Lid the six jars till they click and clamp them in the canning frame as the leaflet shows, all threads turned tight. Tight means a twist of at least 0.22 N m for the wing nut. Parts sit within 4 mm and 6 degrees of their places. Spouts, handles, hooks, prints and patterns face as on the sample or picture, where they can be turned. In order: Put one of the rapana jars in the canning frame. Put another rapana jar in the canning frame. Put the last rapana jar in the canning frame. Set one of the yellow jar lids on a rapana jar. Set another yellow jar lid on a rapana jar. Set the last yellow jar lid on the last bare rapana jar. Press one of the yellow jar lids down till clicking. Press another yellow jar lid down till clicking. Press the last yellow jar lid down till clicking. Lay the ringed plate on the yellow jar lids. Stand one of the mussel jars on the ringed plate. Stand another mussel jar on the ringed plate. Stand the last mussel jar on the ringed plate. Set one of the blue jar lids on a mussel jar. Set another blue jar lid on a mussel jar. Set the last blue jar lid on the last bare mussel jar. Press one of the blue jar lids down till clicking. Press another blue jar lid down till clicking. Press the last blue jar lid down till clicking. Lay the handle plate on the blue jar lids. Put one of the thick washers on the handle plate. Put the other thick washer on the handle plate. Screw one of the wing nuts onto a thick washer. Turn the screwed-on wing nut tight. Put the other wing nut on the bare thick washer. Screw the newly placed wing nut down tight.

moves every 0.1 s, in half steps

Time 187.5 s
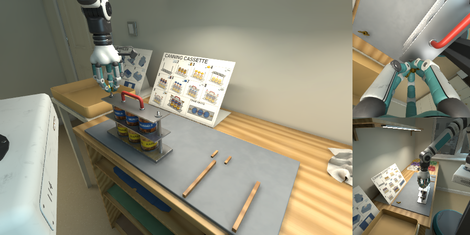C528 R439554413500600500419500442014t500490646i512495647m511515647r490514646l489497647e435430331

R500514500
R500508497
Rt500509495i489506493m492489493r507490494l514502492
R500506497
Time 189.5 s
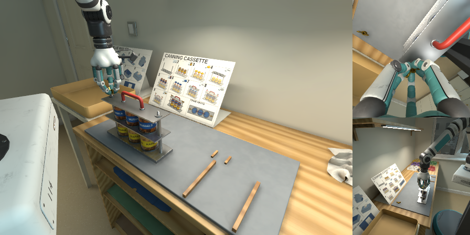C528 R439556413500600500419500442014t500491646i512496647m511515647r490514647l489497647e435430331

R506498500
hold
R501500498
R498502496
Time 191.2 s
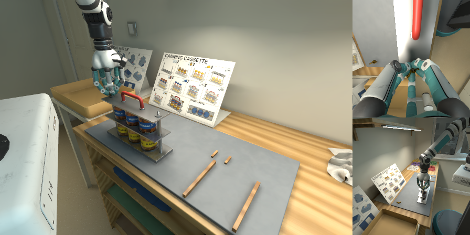C528 R439557412501600500401501514014t500491646i512495647m512515647r491515647l489498647e435431332

R499500489500606500500
R498500490500606500500
R498500490500594500500
R497500492500578500500
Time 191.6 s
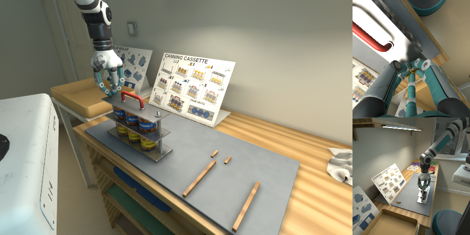C528 R439557411500600500438500578015t500491646i512496647m511516647r491515647l489498647e435430331

R498500493499550502500
R500500494499520502500
R500500494500504500500
hold
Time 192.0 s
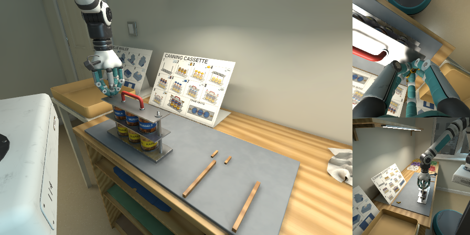C528 R439557411500600500457500590014t500491646i513496647m511516647r491515647l489498647e435430331

Rt500507496i492506495m493489494r507489494l514502492
R498498496t500503498i496503498m497495497r503495497l506501497
R498494496t500499500i500499500m499500500r500499500l499500500
R498492496i501500500m500501500r500501500
R498490496t500499500i501500500
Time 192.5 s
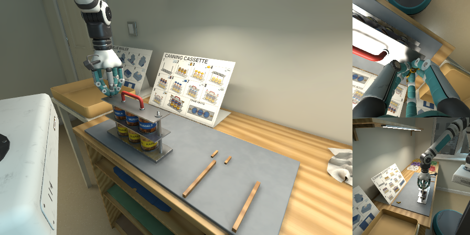C528 R439557411500600500457500590018t500490646i513495648m512518648r490516648l487498647e435430331

R500490497m501500499r500500499l500500499
R497490500t500498500i502500500m501501500r500500499l499499500
R495492506t500493500i506498499m503504500r497503499l494498500
R492496512t500489500i510497498m505506499r494506499l490496499
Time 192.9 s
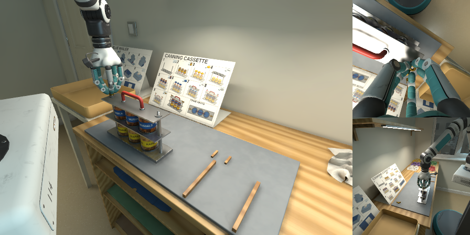C528 R438555411500600499456501590021t500487646i515494647m513519647r489517647l486496647e435430331

R491498516t500487500i515497498m506508499r493508500l486495499
R490498521t500487501i518498499m507509500r493509500l482495499
R488496524t500487501i520498499m507509500r493509500l480496499
R485496524t500488500i520499499m507509500r493509500l481497498
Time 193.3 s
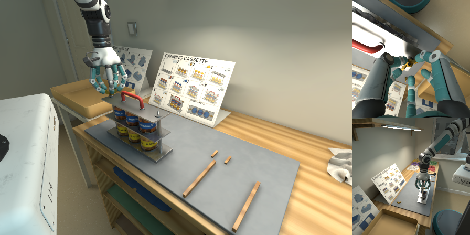C528 R437555415500600500456500590048t500471647i532488645m520528647r481527646l469489646e434432333

R489500519t500488500i513499500m507510500r492510500l490497500
R490498518t500489500i506499502m508510500r492510500l494498501
R484498510t500487500i504499502m508510500r492510500l495498502
R473498501t500485499i505498501m507510500r493510500l493498501
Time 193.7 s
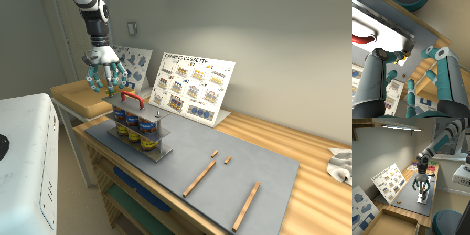C528 R433555420500600499456501590077t500457647i544486646m529539647r472538647l457486646e433434336

R469500502t500486499i506497500m506508500r494508500l492498500
R471498512t500494500i505498500m503505500r497505500
R482500521t500500501m501501500r499501500l497499500
R491498529r501499500
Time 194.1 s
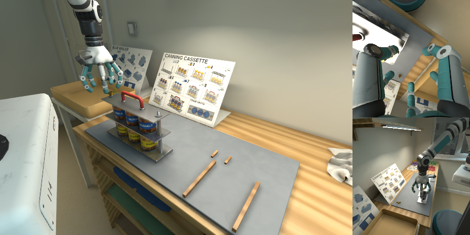C528 R428555422500600499456501590097t500443647i550484646m534546647r467545647l450484646e431435338

R505498531t500505500m499498500r501498500
R517500530t500506500m498498500
R527498521t500507499m498497500r501499500
R533498507
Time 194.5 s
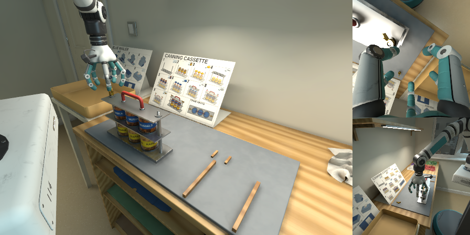C528 R430556428500600499457501590092t500447647i550484646m532545647r468544647l450484646e432438342

R536498494
R532498480
R522498471t500498501
R510498464500500500500t500496501
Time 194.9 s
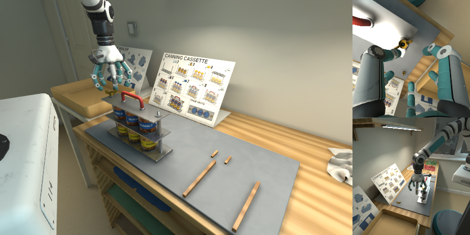C528 R437555426500600500457500590087t500452646i550484646m532543647r469543647l450484646e434437340

R496500465t500495501
R483500467t500493501
R474498475t500493501
R466498487
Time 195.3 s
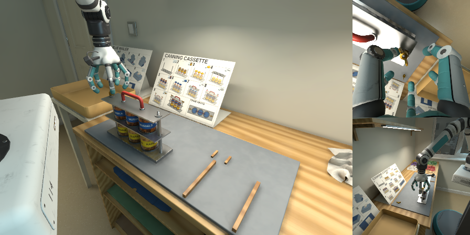C528 R434556420500600500457500590091t500447647i550484646m532543647r469543647l450484646e433434336

R466498500t500497500
R468498512
R478498523
R488498529t500503499
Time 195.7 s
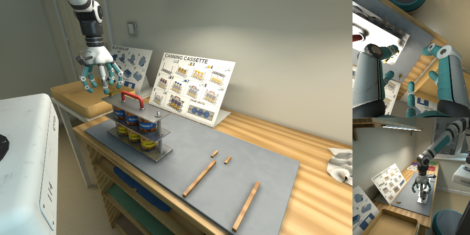C528 R428556422500600499457501590094t500442647i550484646m532543647r469543647l450484646e431435338

R502498531t500505499
R515498529t500506499
R527498521t500507500
R536498510t500505500
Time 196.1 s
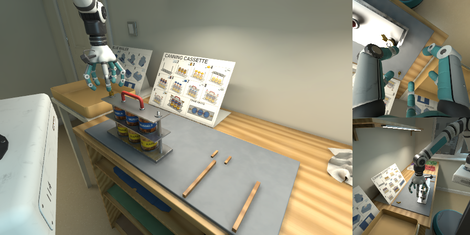C528 R430556428500600499457501590092t500446646i550484646m532543647r469543647l450484646e432438342

R538498496
R533498483
R522498471
R511498465t500497501
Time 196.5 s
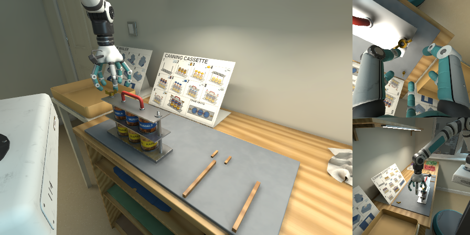C528 R436556426500600500457500590088t500452646i550484646m532543647r469543647l450484646e434437340

R497500463t500496501
R484498466t500494501
R474500475t500494501
R466498487t500494500
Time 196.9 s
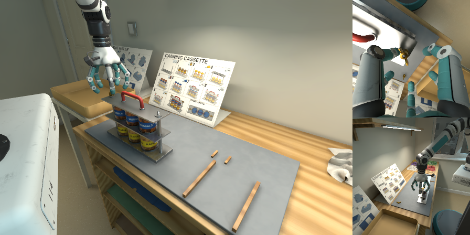C528 R434556420500600500457500590090t500448647i550484646m532543647r469543647l450484646e434434336

R466498500
R467498511
R476500522t500501500
R488498529t500503500
